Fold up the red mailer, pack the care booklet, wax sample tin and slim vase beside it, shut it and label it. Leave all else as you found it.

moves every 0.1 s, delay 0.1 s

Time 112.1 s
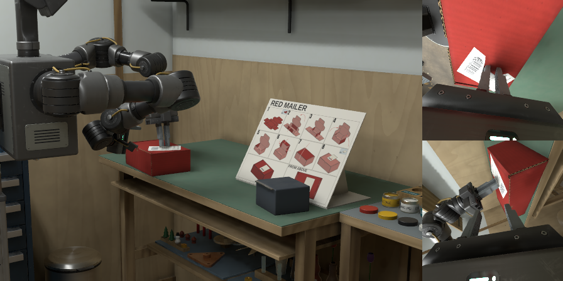C511 R436602779547518587482598489059e477555717 L458615803511598483586500551012e398534842

L500503501
L500496501
L497489499
L483487490
L469491482
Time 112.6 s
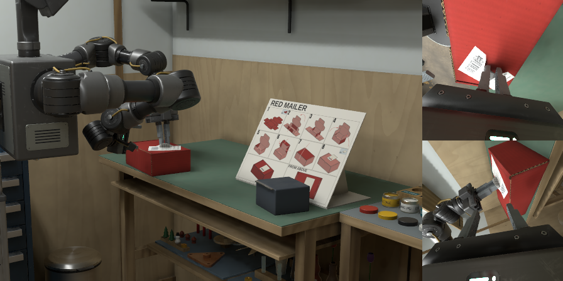C511 R437602780547518587483598489060e477555717 L458613802511598483586500551012e398533842

L471501483e489499508
L482509491
L494514497
L498513499
L500508500
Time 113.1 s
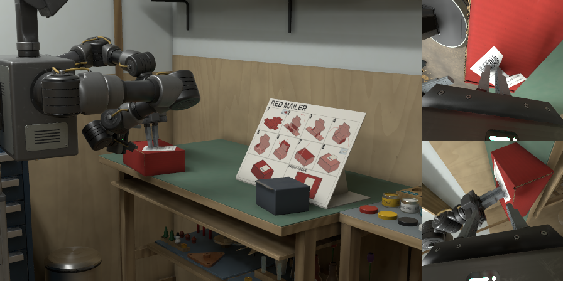C511 R437602780547518587483598489060e477555717 L448615797511598483586500551012e394533845

L500502502500500500540
L499483509500500500540
L497461520500500500540
L495446531500500500540e473462506
L492447537500500500531e470457504
